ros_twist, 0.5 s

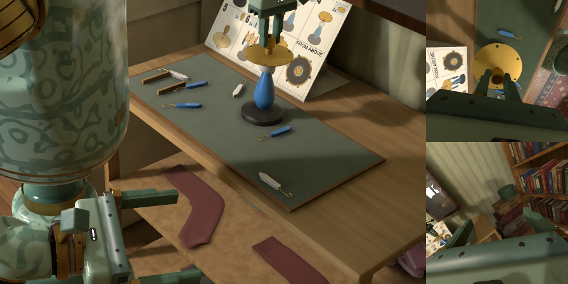R 359 -391 1085, 87 49 -7, 46 -85 -25, 110. L 356 481 949, 1 0 -100, -67 -74 0, 29. Base. Camera 513 -1008 1656, -15 81 -56, 98 21 4

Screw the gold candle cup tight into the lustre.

right_twist: {linear: {x: 0.000, y: 0.000, z: 0.000}, angular: {x: 0.00, y: 0.00, z: 0.00}}
right_gripper: {position: 0.110}
left_twist: {linear: {x: 0.000, y: 0.000, z: -0.001}, angular: {x: 0.00, y: 0.00, z: -0.72}}
left_gripper: {position: 0.000}
cmd_vel: {linear: {x: 0.000, y: 0.000}, angular: {z: 0.000}}
